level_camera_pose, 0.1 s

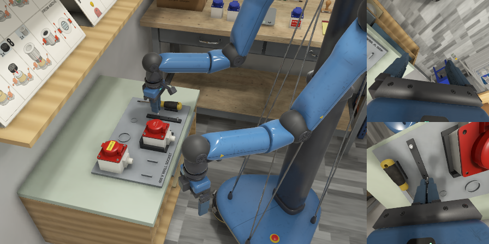R -119 948 1064, 0 100 0, -41 0 -91, 8. L 27 901 601, 0 100 0, 46 0 -89, 94. Base. Camera 1025, -1 69 72, 100 1 0
R470737516500600500459500409008 L507725400500600500546500411094 B500500500

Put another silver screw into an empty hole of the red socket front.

R470734514500600500446500416000
